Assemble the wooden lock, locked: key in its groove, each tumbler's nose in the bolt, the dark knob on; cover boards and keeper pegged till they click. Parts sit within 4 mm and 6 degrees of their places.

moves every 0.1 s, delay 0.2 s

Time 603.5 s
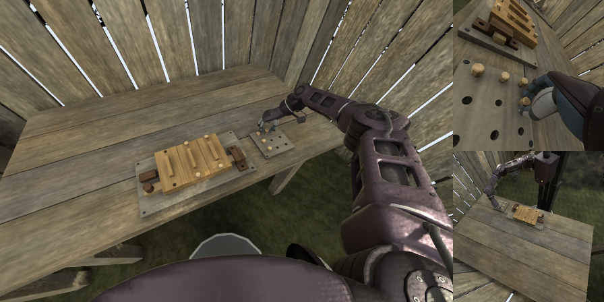C555 R545627366500600500401500511021t513523604i520556605m505557605r492534554l482533549e579564304

Rt500503500i500495500m500496500
Rt500499500i501500500m500496500
Ri500501500m500496500
Rt500502500i500498500m500500499
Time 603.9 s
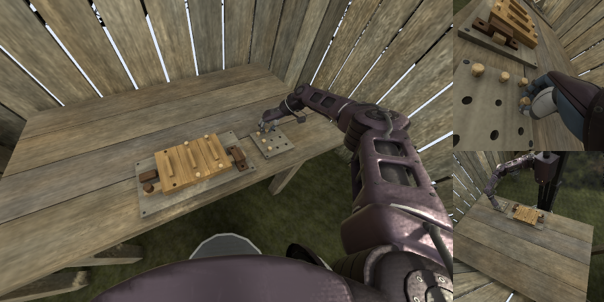C555 R545627366500600500401500511013t512526604i520552606m505552605r492534555l482533550e579564304

Rt501505499i499496499m500500499r500500498l501500499
R499494499l501500498
R499485499m500499500r500500497
R498470498t500504499l500500498
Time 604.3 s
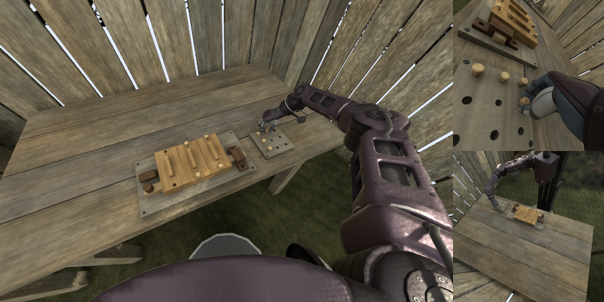C555 R545627366500600500401500511013t513526604i520551606m505551604r492534554l482533549e579564304

R496456496500499500500r500500498e509474498
R487453490500497500500r500501498l500501499
R473462479500495500500l500501499
R460477470500494500500
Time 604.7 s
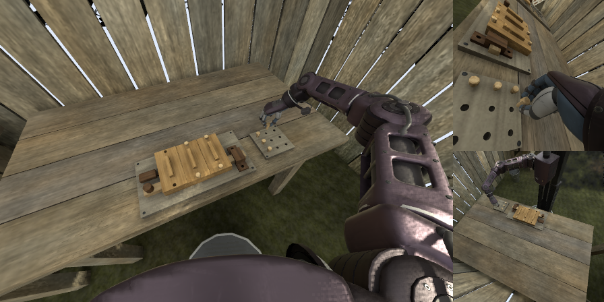C555 R544615365500600500401500510012t512527604i520551605m505551605r492534552l482533547e581558303

R453488465500493500500e506487495
R450496463499492500500e499489500
R449499462499491500500e495492503
R450500462500491500500e491493506
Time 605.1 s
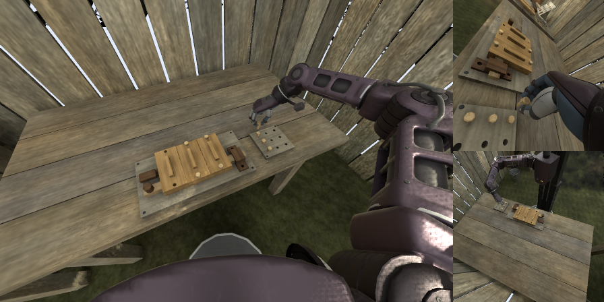C555 R529606354500600501400500502012t512527604i520551605m505551605r492535551l482534546e585550300

R450500462500491501500e487492508
R450500463500492501500e483492510
R451499463500492500500
R450499462500492500500
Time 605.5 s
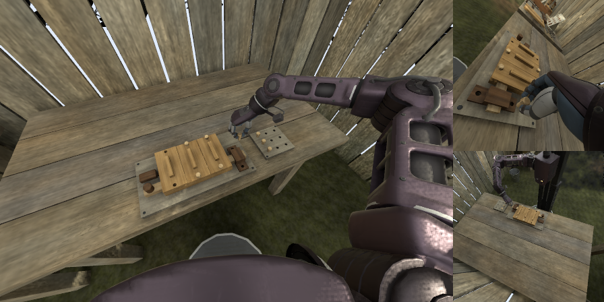C555 R510607339500600500401500490012t512527604i520551605m505551605r492535551l482534546e582546303

R451500463500492500500
R450500463499492501500e466491514
R450499463499491501500e461492514
R450499463500491500500e460491512
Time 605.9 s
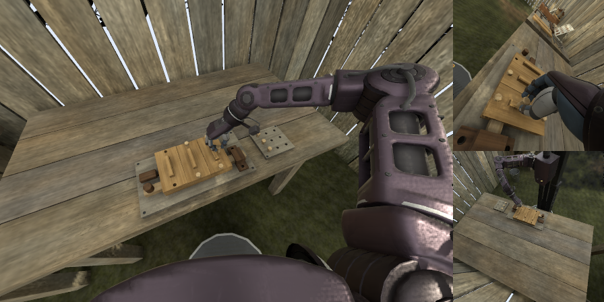C555 R490607325501600501402501479012t512527604i520551605m505551605r492535551l482534546e572544308

R450500462500492500500e455493511
R450501462500492500500e452491508
R451503463500492501500
R458510468500493501500
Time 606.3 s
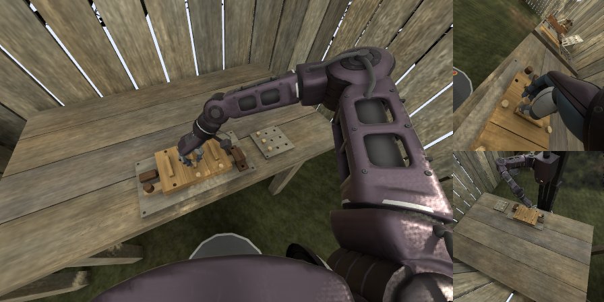C555 R471607311501600500405500468012t512527604i520551605m505551605r492535551l482534546e556540313

R470519477500495501500
R484520488
R494512495500499500500
hold
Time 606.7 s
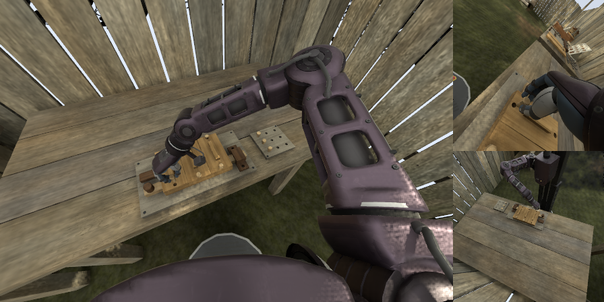C555 R457612300500600500409500460012t512527604i520551605m505551605r492535551l482534546e539540315

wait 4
R500500500
hold
Rt502504499m500498499
hold
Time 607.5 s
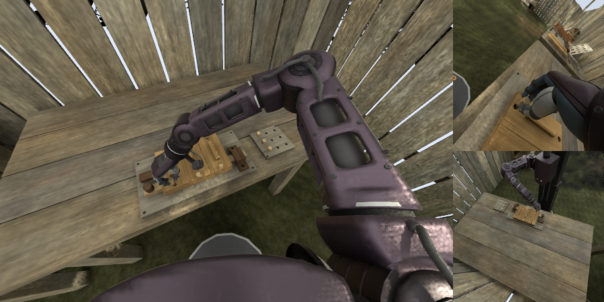C555 R456613300500600500409500459012t512527604i520551605m505551605r492535551l482534546e536542315

hold
R500503499
R500507499
R500509499
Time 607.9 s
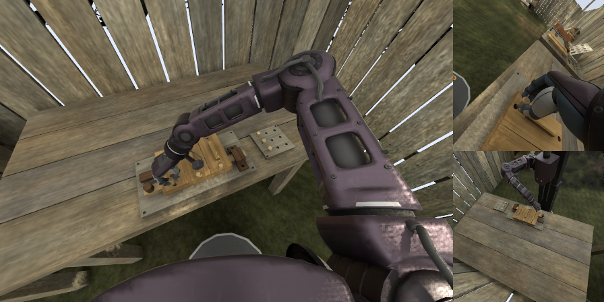C555 R456613300500600500409500459012t513526604i520551605m505550604r492535551l482534546e536542315

R499508499
R499505499
Rt499504499
hold
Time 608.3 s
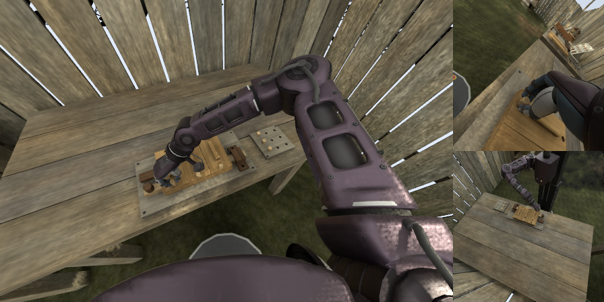C555 R456617300500600500409500459012t513526604i520551605m505550604r492535551l482534546e536544315

R500500499
hold
R500502499t501508498i499495499m500497499
R500504500t502513496i499493498m500495498r500500499l500500499
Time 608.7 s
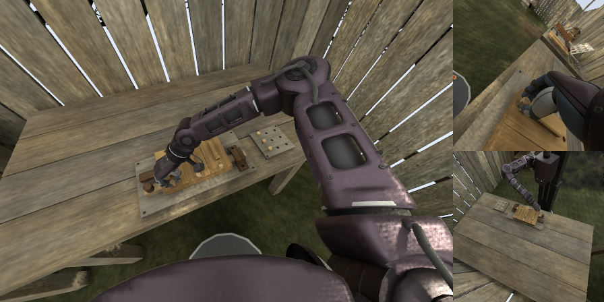C555 R456617300500600500409500459012t512527604i520551605m505550604r492535551l482534546e536544315

R500507500t502515495i499492498m500494497r500500498l500500498
R500508500e497501500
R500508499t502516494i498491497m499493497r500500498l500501498e497500500
Rt502518493i498490496m499492496e498500500
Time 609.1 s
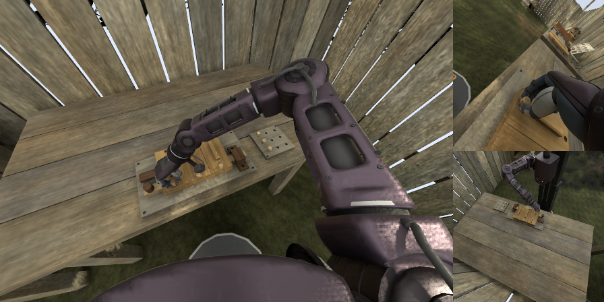C555 R456618300500600500409500459010t513528604i520551605m505550604r492535550l482534545e536545315

Rt502520492i498489496m499491496r499501498
R500502500
Rl500500499
Rt501514495i498492497m500493497
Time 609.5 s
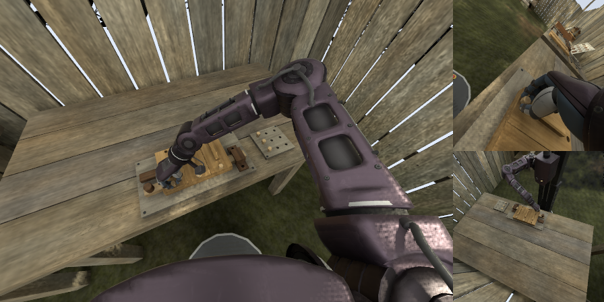C555 R456620300500600500409500459008t513529603i521550605m504549603r492535548l482535543e535546315

Rt500505499i499497499m500498499
Rt500499500i500501500m500501500l500500501
Rt500497500i500503500m500503500r500500501
Rt500496500i500504500m500504500
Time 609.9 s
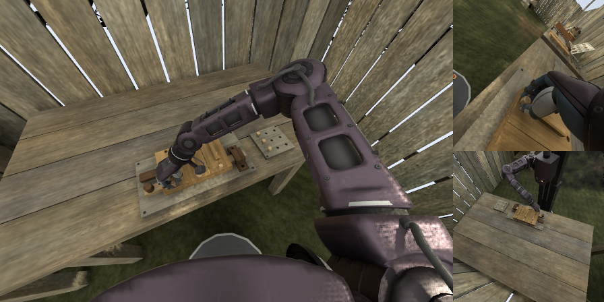C555 R456620300500600500409500459009t513528604i521551605m504550604r491536547l481535543e535546315

hold
hold
Ri500502500r500500501l500500501
Rt500498500i499502500m501501501r501498503l500500502
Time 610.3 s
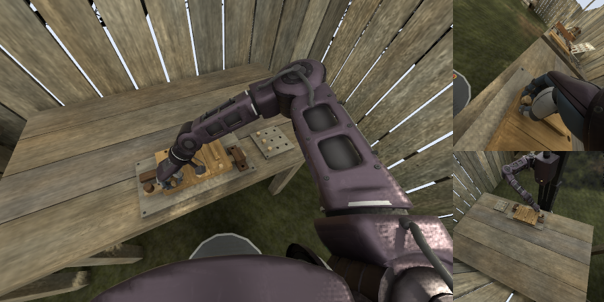C555 R456620300500600500409500459018t512524604i521555605m504554604r491535548l481535544e535546315

Rm501502501l501498504
R499497499t500498501m501502501r500498503l501499503
R498488498r500499503
R498480498t500504501i500495500m500496501r500500504l501499503
R498483498t500506500
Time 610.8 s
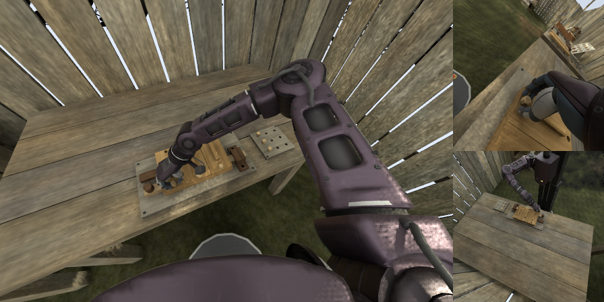C555 R456619300500600500409500459022t512522604i520557605m505556605r492533552l482534547e535545315

R499491498t500506500i500494500
Rt500506500i500494500m500494500
Rt500505500i500494500m500494500
Rt500505500i500494500m500494500
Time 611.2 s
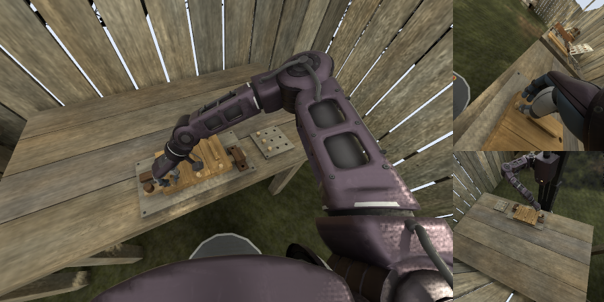C555 R456614299500600500409500459011t512528605i520551606m505552606r492533555l482532550e536542315

Rt500506500i500494500m500494500
Rt500505500i500495500m500495500
R499502499t501505499i499496499m500497499
R499506499t501510497i498494498m500495498r500501499l500501499
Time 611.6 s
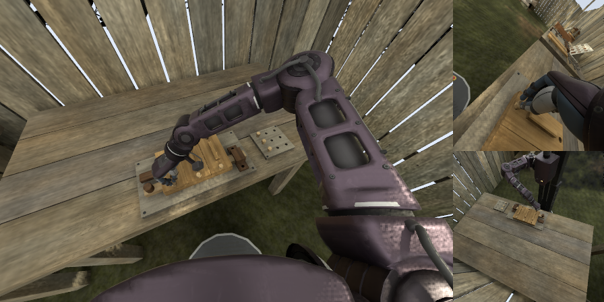C555 R456614299500600500409500459000t512534605i521545606m505545606r492533555l482532550e536542315

R500510499t501509497r500500498l500500498
R500512499t501505498i500498499m500497499r500500497
R500515499t501504499i500499500r500500498l500500498
R500517499t501506498i499498499m500497499r499501500
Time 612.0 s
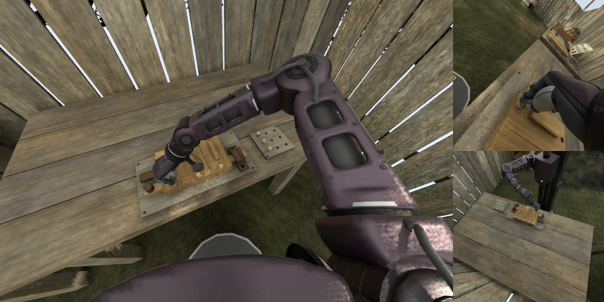C555 R456616299500600500409500459000t512536605i519541605m505542605r492534554l482533549e535543315

R500517500t501510497i499496499m499496498r499501499l500501499
R500517499t501508497i499497499l500501499
Rt501508497
R500517500t502509497i499496498r500500499l500500499
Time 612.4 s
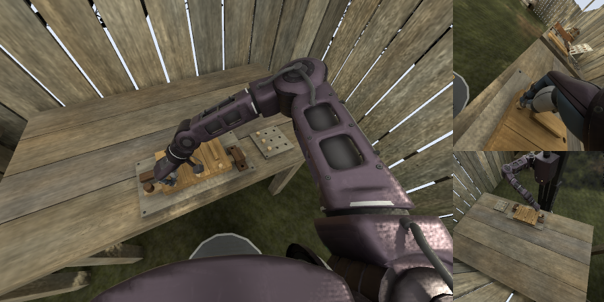C555 R455618300499600501409499460000t512537604i520541605m505542605r491534552l482533547e534545316

Rt503512496i498495498m500494497r500501498l500500498
Rt503513495i498494497m500493497
R502509501t504519491i497491496m500490495r500500498
R506496502500501499500t503519492r500501498l500501498e506491499
R517486508500503499500t503515493i498494497m499493496r500500499l500501499e522486499
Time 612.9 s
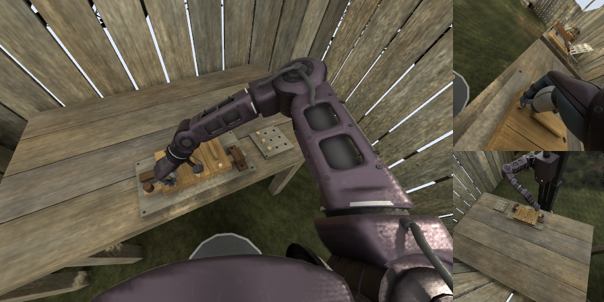C555 R455618300499600501409500460000t512538604i519541605m505542605r491535550l482534545e534545316

R533480515500506500500t501501499i500503500m500503499r500500502l501500501e538483497
R547483521499508501500t500485501i501514501m500514500r500499504l501498503e552489495
R553492523500509500500t500480501i500514500m501517500r500498504l501498505
R554498524500509500500i501515500r500498503l500499504
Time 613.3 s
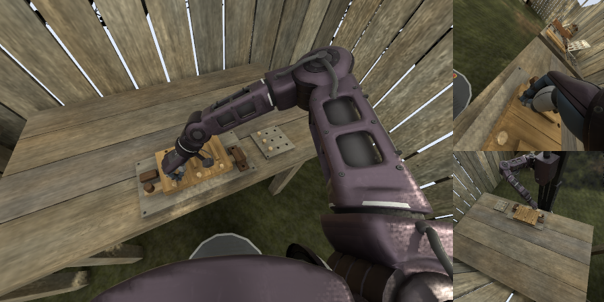C555 R465613303500600501407500464000t512538603i520543605m505544605r491535550l482534545e542540315

R552500524500509499500i499508499r500499503l500500503
R552500525500509500500e551507483
R553500525500509499500i499501500e548506480
R553500524500509499500r500501501e544506478
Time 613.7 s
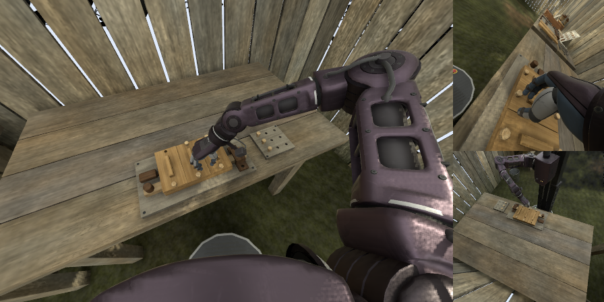C555 R485611313500600500403500476027t512520604i520559605m506559605r492533554l482533549e564540310

R553500524500509499500e542509476
R552500524500509500500e538509475
R552500524500509500500e532508476
R552500525500509499500
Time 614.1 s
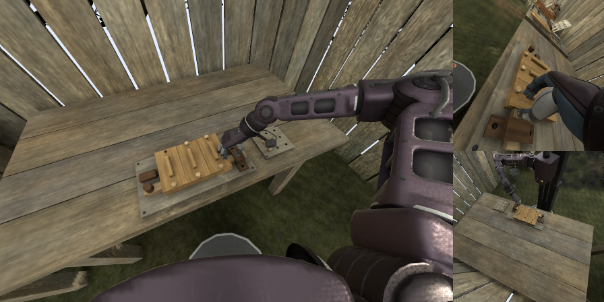C555 R507612323500600500401500488028t512519604i520559605m506560605r492534555l482533550e582543302

R552500525500509499500
R552501524500509499500
R552504524500509500500
R544510520500507500500e510507489
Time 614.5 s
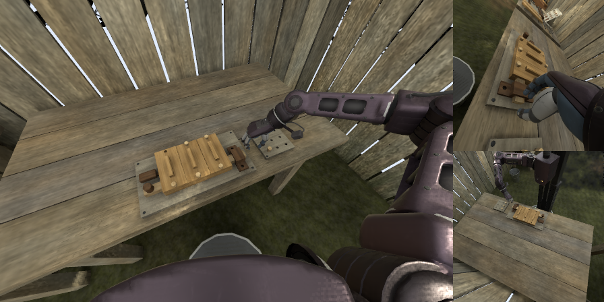C555 R528612333500600500400500501028t512519604i520559605m506560605r492534555l482533550e594546292

R530519514500505499500
R515519508501503499500
R505512503
hold
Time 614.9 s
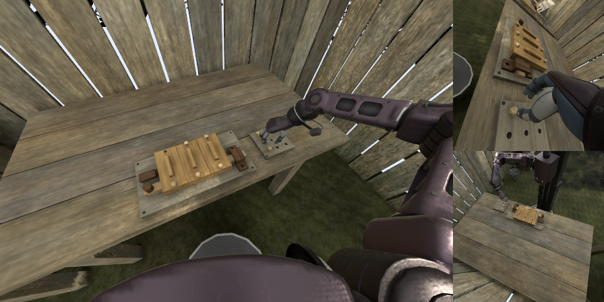C555 R543617340500600500400500510028t512519604i520559605m506560605r492534555l482533550e599550288

R499500499
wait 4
R498499499
hold
hold
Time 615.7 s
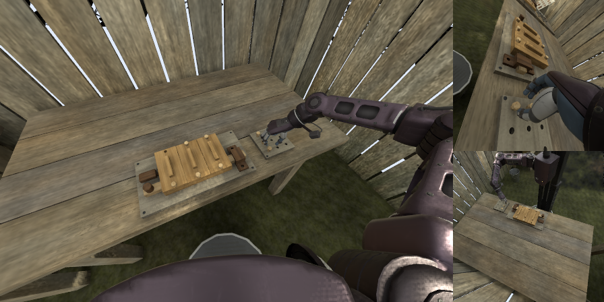C555 R544618341500600501401500511028t512519604i520559605m506560605r492534555l482533550e599551288

R499500499
hold
R499501499t500501500m500499500
R499508499t501505500i500498500m500498500r500500499
R500517499499500500500t500503500i500497500m500497500r500499500
R500522499t500504500m500498500r500500499
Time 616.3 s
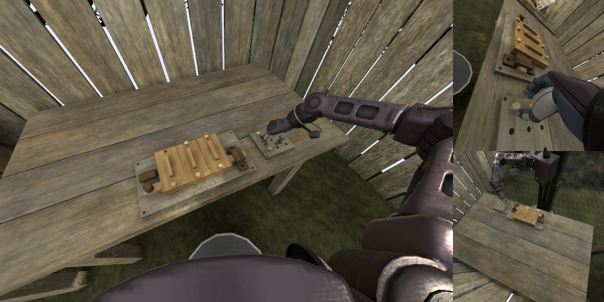C555 R544619341500600501401500511028t512519604i520559605m506560605r492534555l482533550e599551288

R499520499t500499500i501500500m499500500r500500501
R499512499t500499500i501500500m500499500
R499504499t500499500
Ri500499500m500499500
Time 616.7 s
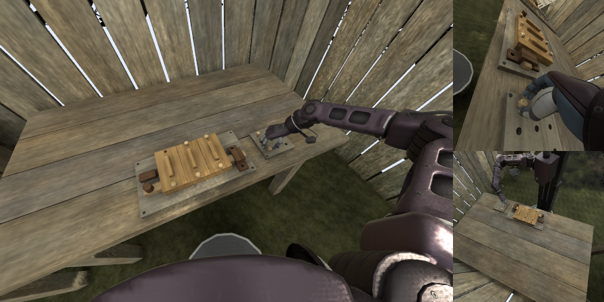C555 R544626340500600499401500511022t513523604i520557605m505557605r492534555l482533550e598555289

Rt500505500i499495500m500495500
hold
Ri500495500m500495500
Rt500504500i500495500m500495500
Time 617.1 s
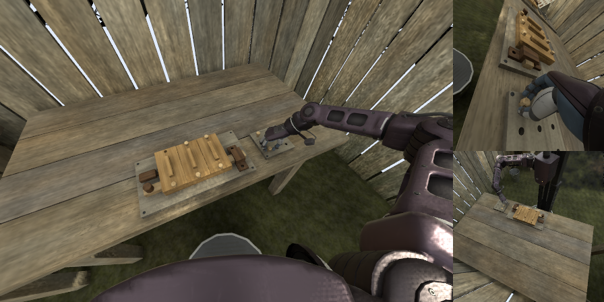C555 R544627340500600500401500511018t513524604i520555605m505554605r492534556l482533550e597556289

Rt500501500i500498500m500499500
Rt500505498m500499499r500500498l500500499
R499498499l500500498
R499491499t500507498i500497499m500497499r500500497
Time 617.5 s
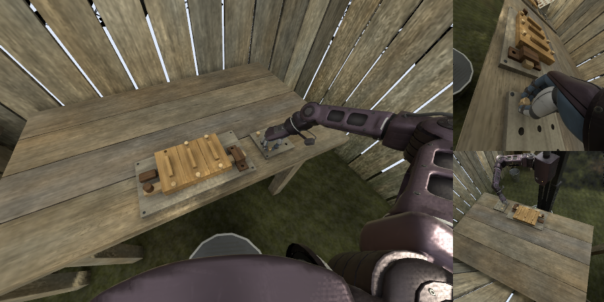C555 R544627340500600500401500511013t513525605i520551606m505551605r492534556l482533550e597556289

R499480500t500505499l501500498
R498466500i499496499r500500498
R493456499500499500500r500501498l500501499e502478497
R479457497500497500500
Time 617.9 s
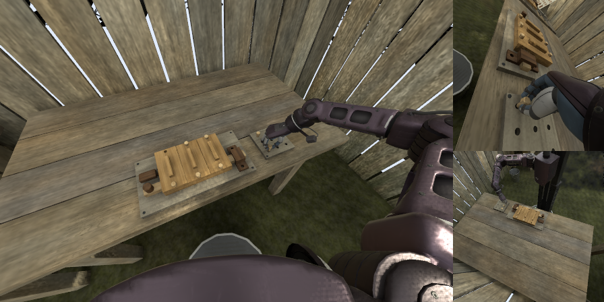C555 R544622341500600500401500510012t513527604i520551606m505551605r492534553l482533547e598554288

R463465497500495499500
R450481496500493499500
R444492496500492500500e473493526
R441499496500491501500e468496528
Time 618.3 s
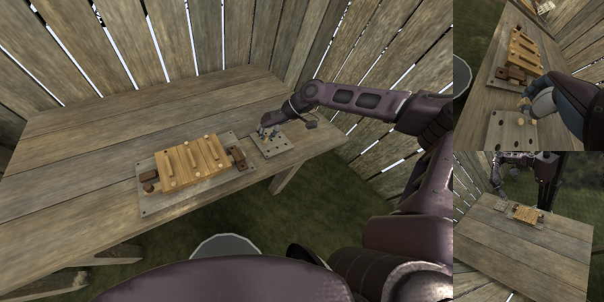C555 R532607340501600500400501504012t512527604i520551606m505551605r492535551l482534547e594546292

R441500495500491500500e464495528
R442500495500492500500e462496526
R442499495500492500500e459498525
R441499496500492501500e457501523
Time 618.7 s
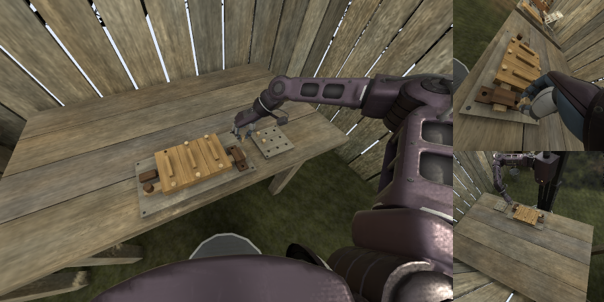C555 R512607338501600500400501494012t512527604i520551606m505551605r492535551l482534547e585544300

R441500495500492501500e455504521
R441500495500492501500e453504518
R442499495501492500500e451503515
R441499495501491500500e448505512
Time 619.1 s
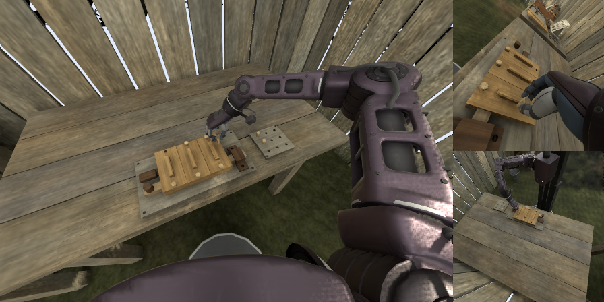C555 R489607337500600499401500483012t512527604i520551606m505551605r492535551l482534547e568544310

R441499495501491500500e445506509
R441500496500492500500e444510505
R442500496500492500500e442512501
R442503495500492501500e442515496
